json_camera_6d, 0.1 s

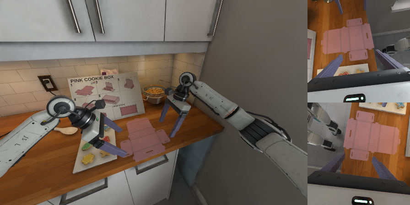R 66 127 539, -31 87 37, -38 -48 79, 106. L -150 172 464, 49 62 61, 37 48 -80, 128. Base. Camera 459, 0 -86 -52
{"right": {"position": [0.066, 0.127, 0.539], "rotation": [-0.870, -0.107, -0.481, -0.379, -0.477, 0.793], "gripper": 0.106}, "left": {"position": [-0.150, 0.172, 0.464], "rotation": [0.786, -0.618, -0.001, 0.374, 0.477, -0.795], "gripper": 0.128}, "base": [0.000, 0.000, 0.000]}

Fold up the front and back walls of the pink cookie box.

{"right": {"position": [0.065, 0.131, 0.542], "rotation": [-0.879, -0.082, -0.470, -0.378, -0.480, 0.792], "gripper": 0.106}, "left": {"position": [-0.149, 0.174, 0.467], "rotation": [0.774, -0.633, -0.015, 0.374, 0.477, -0.795], "gripper": 0.128}, "base": [0.000, 0.000, 0.000]}
